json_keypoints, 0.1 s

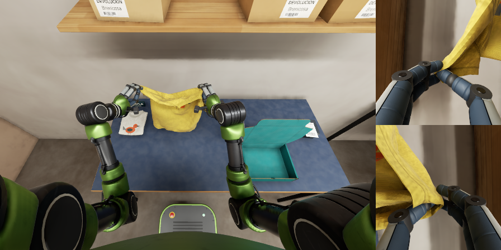R 604 -63 480, 94 33 -9, 9 2 100, 0, tips 0 -7 147, 12 6 148, -12 4 148. L 604 221 478, 90 -42 -6, -5 2 -100, 0, tips 0 6 143, 12 -2 146, -12 -3 146. Base. Head 0 58. Camera 101 1 980, 53 0 -85, 0 -100 0
{"right": {"points": [491.2, -103.5, 491.0, 602.9, -63.5, 470.5, 604.6, -63.1, 490.4], "thumb": [0.0, -7.0, 146.6], "index": [11.5, 5.7, 148.0], "middle": [-11.5, 3.6, 147.7]}, "left": {"points": [495.5, 272.2, 484.6, 603.5, 221.5, 467.9, 604.5, 221.0, 487.9], "thumb": [0.0, 6.1, 143.2], "index": [11.5, -1.5, 145.6], "middle": [-11.5, -3.1, 146.1]}, "base": [0.0, 0.0, 0.000], "head": [0.002, 1.012]}

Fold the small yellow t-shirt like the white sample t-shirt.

{"right": {"points": [513.2, -103.2, 489.8, 625.4, -64.2, 469.7, 627.0, -63.7, 489.7], "thumb": [0.0, 13.1, 136.2], "index": [11.5, -11.2, 140.3], "middle": [-11.5, -11.7, 140.3]}, "left": {"points": [517.9, 272.6, 478.8, 625.9, 222.0, 462.1, 626.9, 221.5, 482.0], "thumb": [0.0, -23.5, 122.9], "index": [11.5, 22.8, 130.1], "middle": [-11.5, 22.9, 129.9]}, "base": [0.0, -0.1, 0.000]}
